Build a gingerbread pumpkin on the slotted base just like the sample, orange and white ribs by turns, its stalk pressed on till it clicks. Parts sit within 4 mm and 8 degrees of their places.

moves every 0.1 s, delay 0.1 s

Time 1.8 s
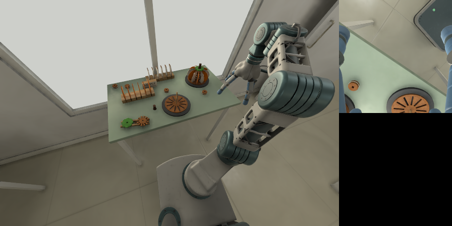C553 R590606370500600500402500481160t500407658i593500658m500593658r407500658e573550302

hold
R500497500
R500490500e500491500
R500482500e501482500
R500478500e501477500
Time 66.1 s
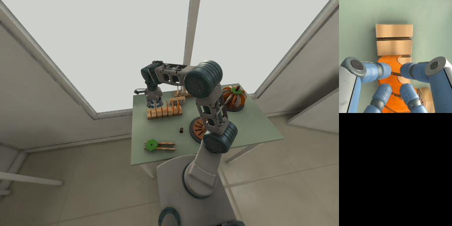C553 R476648381498599511558493581025t500478658i522500657m500522657r478500657e528560329

hold
R500509499
R500518499500500499500t500505500i496500500m500495500r504500500
R500522499
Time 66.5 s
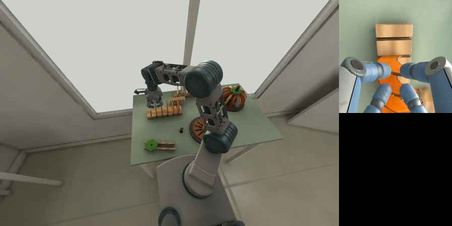C553 R476649381498599511558493581025t500478658i522500657m500522657r478500657e528560330

R500519500t500505500i495500500m500495500r504500500
R501510500t500506500i495500500m500495500r505500500
R501504500t500505500i495500500m500495500
Rt500501500i495500500m500495500r505500500
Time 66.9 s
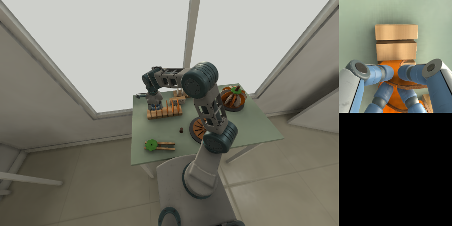C553 R476657381499599511558492581014t500484658i517500657m500517658r483500657e526562331

Rt500502499i498500499m500497499r502500499
R500500500t500505497i494500497m500493496r506500497
R500498500t500507496i493500495m500492495r508500495
R500488500t500506497i493500496
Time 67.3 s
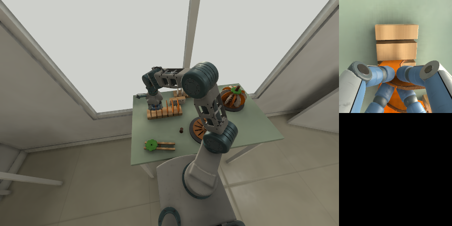C553 R476657381499599511558492581010t500486658i515500657m500515658r484500658e526562331

R500474500500499500500
R500462500500496500500r506500497
R501454500500491500500
R507450499499478500500
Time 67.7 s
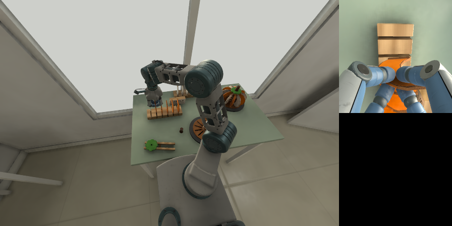C553 R476645381498599511555492583009t500486657i515500657m500515657r485500657e528559329

R516451499499465500500
R533465498500456500500
R549481497500453500500
R560492496500453499500
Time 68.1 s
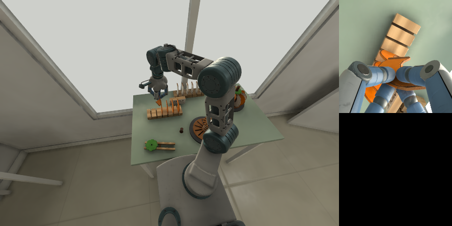C553 R485628380493599508506492600009t500486657i515500657m500515657r485500657e538554324

R564496496500453499500
R565498496499453500500
R566498495499453500500
R566498495500452499500
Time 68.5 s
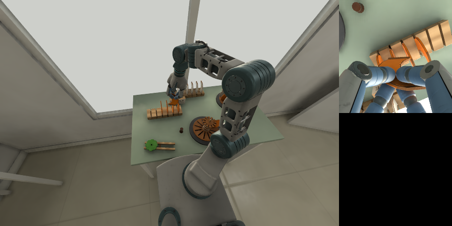C553 R512626378489599502442492581009t500486657i515500657m500515657r485500657e554552317

R565498496500452499500e527503492
R565498496499453499500
R566498496499453499500
R564497496500452500500
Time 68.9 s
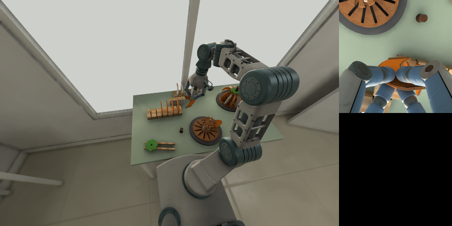C553 R539625376491599495404492526009t500486657i515500657m500514657r485500657e566553313

R563498495500454500500
R562503494500463499500
R556510493500473499500e519514490
R535523492500485499500
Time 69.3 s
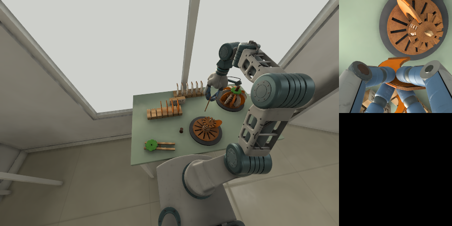C553 R566626374495599491406492467009t500486657i515500657m500514657r485500657e575555310

R515535492
R501542492
R497543492
R497540493
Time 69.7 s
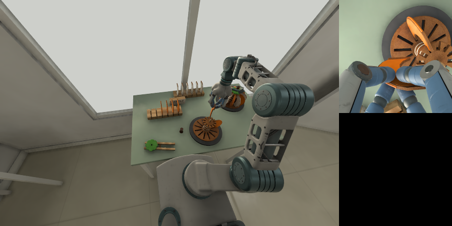C553 R573641371496599490409492459009t500486657i515500657m500514657r485500657e578561307

R497533494
R498519496
hold
R500500500
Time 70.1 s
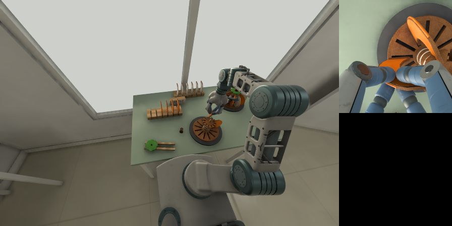C553 R572652368496599490409493459009t500486657i515500657m500514657r485500657e577562307

hold
hold
R498502497499500501500
R496504494498500501500
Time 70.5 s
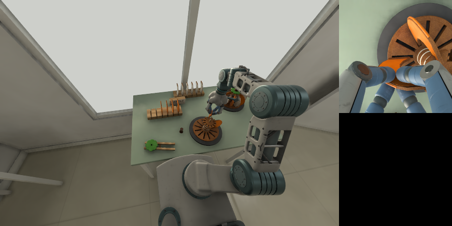C553 R572652368496599490409493460009t500486657i515500657m500514657r485500657e576562307

R497505495
R499504498
R500505500
R500506500
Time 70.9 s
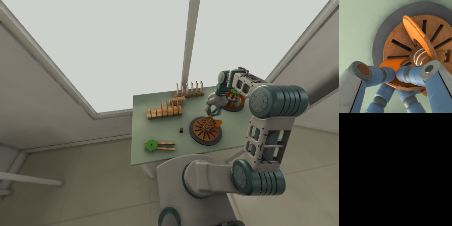C553 R571654367496599489409491460009t500486657i515500657m500514657r485500657e576562307

R500505500
hold
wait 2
R500501500
R500503500t500503499i496499498m500495498r505499498
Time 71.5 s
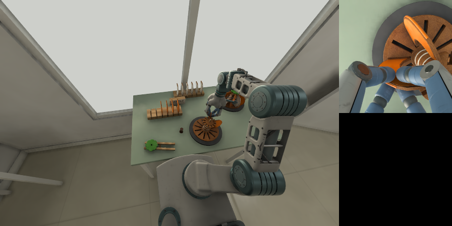C553 R571656367496599489409491460009t500486657i515500657m500514657r485500657e576563308

R500503500t500501499i498500499m500498499r502500499
Rt500499500i501500500m500501500r499500500
Rt500497500i503500500m500503500r497500500
Rt500495500i505500500m500505500r495500500
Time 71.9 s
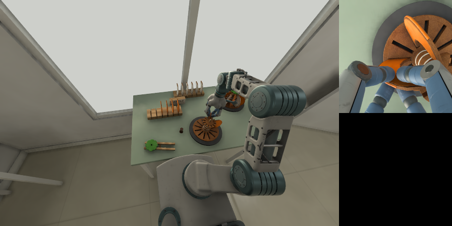C553 R571657367496599488409491460011t500485657i516500657m500515657r484500657e576563308

Rt500492500i508500500m500507500r492500500
Ri506500500r494500500
Rt500497500i503500500m500503500r498500500
R500498500
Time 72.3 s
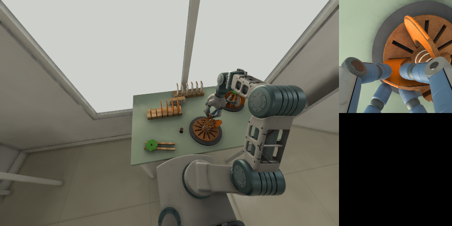C553 R571657367496599488409491460025t500478657i522500657m500521657r477500657e576563308

R500487500
R500474500
R499461500500499500500e501492489
R494454501501497500500m500499500e499493488
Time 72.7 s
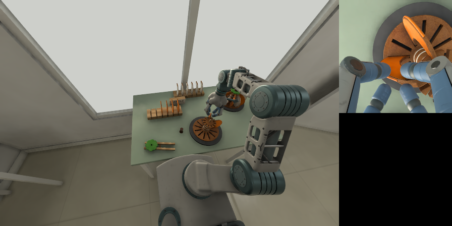C553 R571652367496599489409491460026t500477657i523500657m500522657r478500657e577562307

R475463504502494499500t500503499i495500498m500494498r505500498
R454477508503491499500t500500501i501500500m500499500r499500500
R441491511504489499500t500503499i496500499m500496499r504500499
R438497512504489499500t500499500i501500501m500503501r498500501
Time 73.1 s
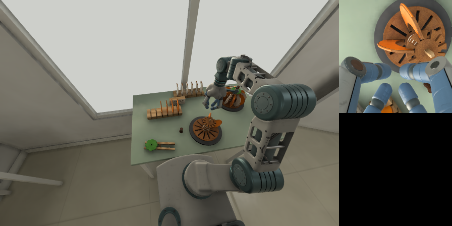C553 R561637369497600492412494452021t500479657i521500656m500519657r480500656e573558304

R438500511504490499500
R437501512504490499500
R437501511505489500500e473507516
R437500511505489500500e472508515
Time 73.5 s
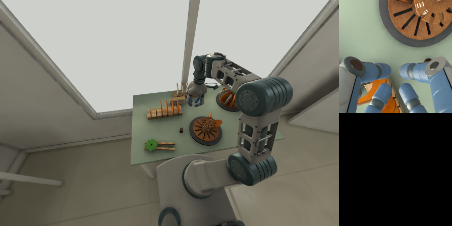C553 R535636373500600497421498439024t500478657i521500657m500521657r478500657e563559310

R438500511505489500500e469510518
R438500512505489500500
R438500511505490501500
R440502511505490501500
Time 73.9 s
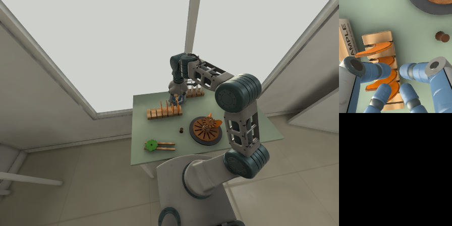C553 R509636378500600504432503427025t500478657i522500657m500522657r478500657e550563317

R450513509504491501500
R462526507503492501500
R481530504
R494527501e495510503
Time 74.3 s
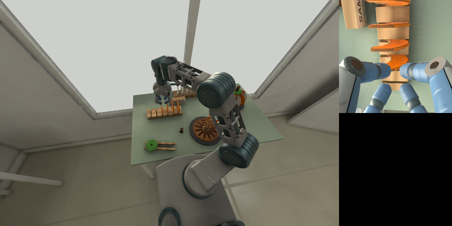C553 R488641382499600509442506419025t500478657i522500657m500522657r478500657e538567324

R501517500501500500500e499507499
hold
hold
hold
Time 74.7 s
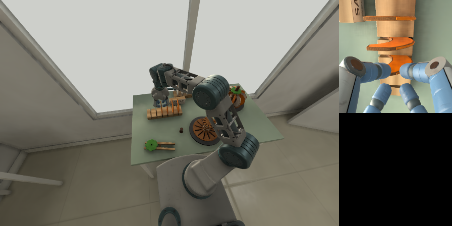C553 R486649382498599510443507418025t500478657i522500657m500522657r478500657e536570325

hold
hold
R500509500
R500518500500500501500t500504500i496500500m500495500r504500500
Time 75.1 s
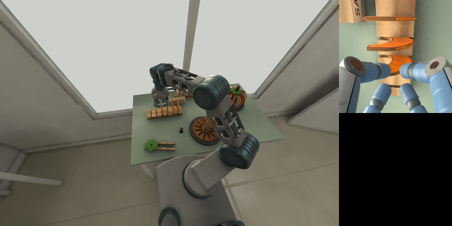C553 R486649383498599510443507418025t500478657i522500657m500522657r478500657e536570325

R500521500
R501517500t500504500m500495500r504500500
R500510500t500504500i496500500m500495500r504500500
Rt500504500i496500500m500495500r504500500
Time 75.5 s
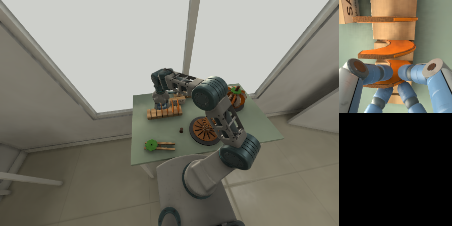C553 R486657383498599510443507418016t500482657i518500657m500517658r482500657e536572326

Rt500504500i496500500m500495500r504500500
Rt500499500i501500500m500500499r502500500
Rt500502499i496500498m500494497r504500498
R500498500t500505497i492500496m500491495r507500496
R500488500
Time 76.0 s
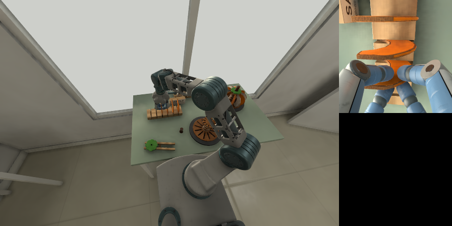C553 R486657383497599510443507418013t500483657i517500657m500515658r484500658e536572326

R500474500500501500500
R500461500500505500500
R500453500500511500500e502489495
R501450499500525500500m500493497e496490497
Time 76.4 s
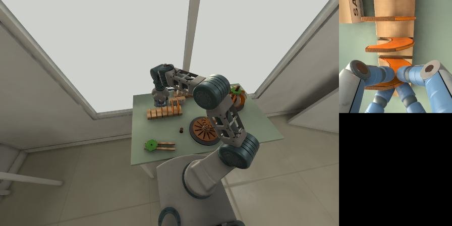C553 R486647383498599510440507420010t500485657i515500657m500514657r485500657e537569325

R504451499500539499500e490488499
R510459498499546500500e489487502
R517470496499548500500e491486502
R528481493499548499500
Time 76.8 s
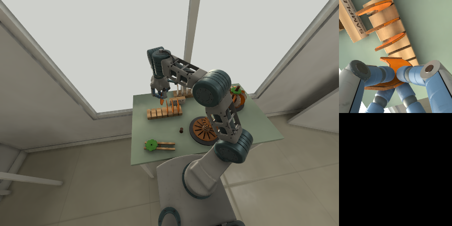C553 R488627382502599510410506457010t500485657i515500657m500514657r485500657e535564324

R535489491499548499500
R542496491500548499500
R548500490500549499500
R549502490499549499500e515500496
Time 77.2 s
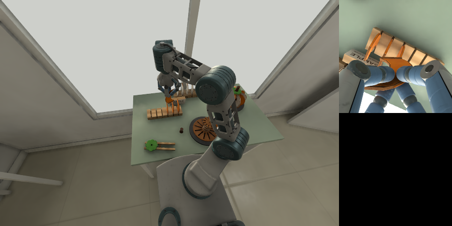C553 R502622379507600506403506524010t500485657i515500657m500514657r485500657e538560322

R548502490499548499500
R548502490499548499500e519499494
R550501489499548499500e523496492
R551501489498548499500e525498491
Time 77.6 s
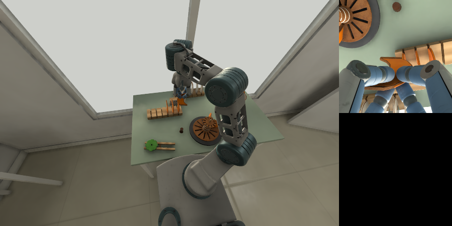C553 R522622375509600499442506581010t500485657i515500657m500514657r485500657e545560319

R550503490499545499500e525501488
R546510490499535499500e521509487
R540519490499523500500e516520486
R526532491499511500500
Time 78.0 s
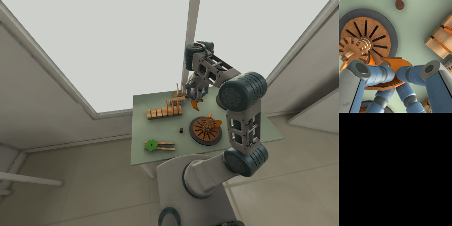C553 R542623370507599493500507600010t500485657i515500657m500514657r485500657e555561315

R512541492
R505544493
R505544493501500500500
R506540494
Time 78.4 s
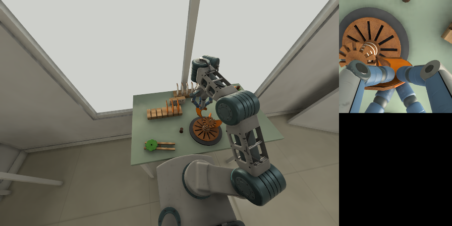C553 R550639367507599491510509599010t500485657i515500657m500514657r485500657e555576311

R505533494e492536504
R503519497e495523509
R501508500e498509505
hold
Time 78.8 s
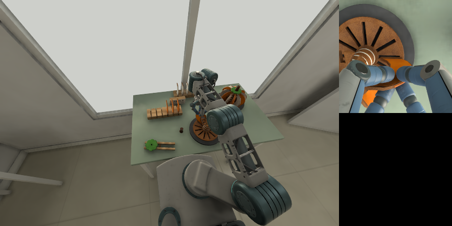C553 R551652365506599492510508599010t500485657i515500657m500514657r485500657e551590311

hold
R500499500
R501499499
R502500498
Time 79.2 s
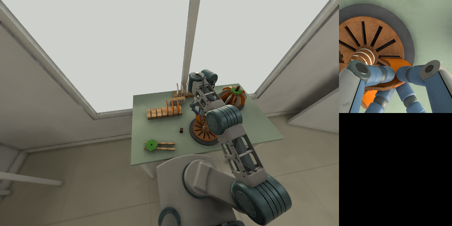C553 R551653365506599492510508599010t500485657i515500657m500514657r485500657e551591311

Rm501493496
R502500500
hold
hold
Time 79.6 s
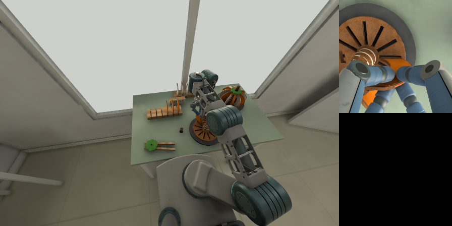C553 R552653364506599492510508599010t500485657i515500657m500514657r485500657e551591311

hold
Ri493499496m501493497r505499498
R501500500500500501500
hold
hold
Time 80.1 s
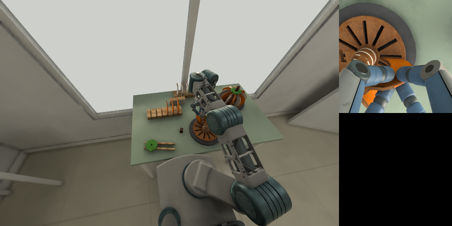C553 R552653364506599492510508599010t500485657i515500657m500514657r485500657e551591311

hold
hold
R500500500501500499500
hold
hold
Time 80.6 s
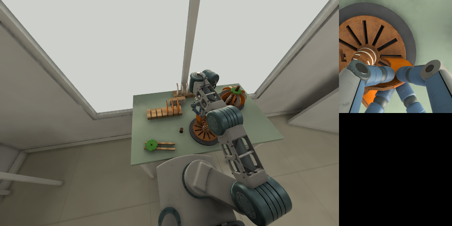C553 R552653364506600492510507599010t500485657i515500656m500514657r485500657e551591310

hold
hold
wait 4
R500501500498499498500
R500502499497498497500
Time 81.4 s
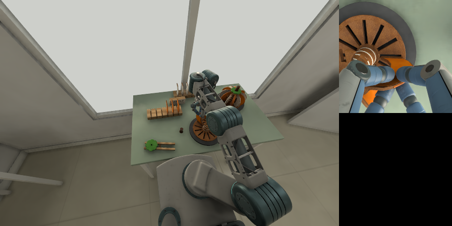C553 R553653364507599492510507599010t500485657i515500656m500514657r485500657e551591310

R500504500498499497500
R500505500
R500506500
R500507500
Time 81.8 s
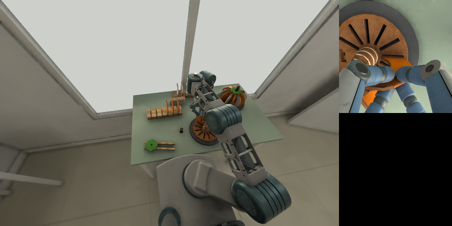C553 R553655364510599490509509599010t500485657i515500656m500514657r485500657e551591312

Rt500503499i493499497m501493497r506499497
Ri493499497m501493497r506499497
Ri493499497m501493497r506499497
Ri493499497m501493497r505499497
Rm501493496r505499497
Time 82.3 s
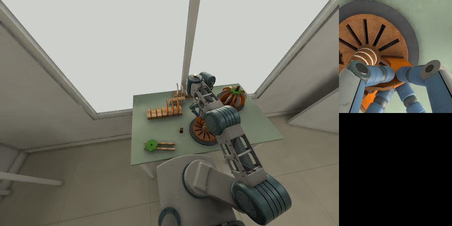C553 R553656364510599490509509599010t500485657i515500657m500514657r485500657e550592311

R500501500i493499496m501493496r505499497
R500503500i493499496m501493496r505499497
R500504500t500502499i496500498m501497498r503500499
Rt500499500i500500501m500500501r500500501
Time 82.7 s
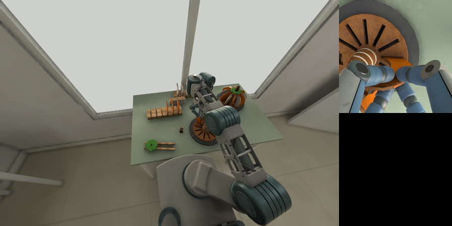C553 R553657364510599490509509599010t500485657i515500656m500514657r485500656e550593311

Rt500498500i503500500m500502500r498500500
Rt500496500i505500500m500504500r496500500
R500501500t500494500i506500500m500508500r494500500
Rt500493500i507500500m500508500r493500500
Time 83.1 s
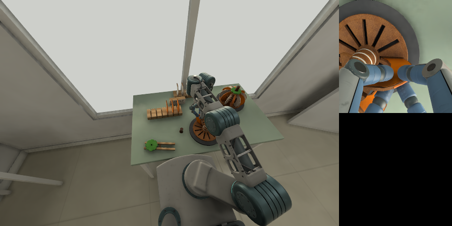C553 R553657364510599490509509599016t500482657i518500657m500517657r483500657e550593311

Rt500496500i503500500m500505500r496500500
Rt500499500i501500500
R500492500
R499479500
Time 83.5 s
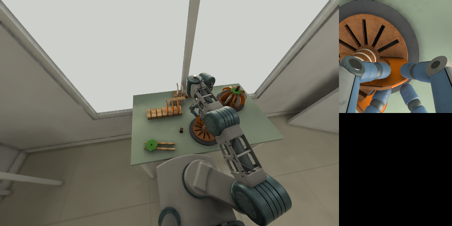C553 R553657364510599490509509599027t500477657i523500657m500523657r478500657e550594311

R490469504500493501500e504467495
R475466509500481501500e500462495
R465472512500467500500t500501500i498500500m500497499r502500500
R463485513501455500500t500504498i494500497m500493497r506500497
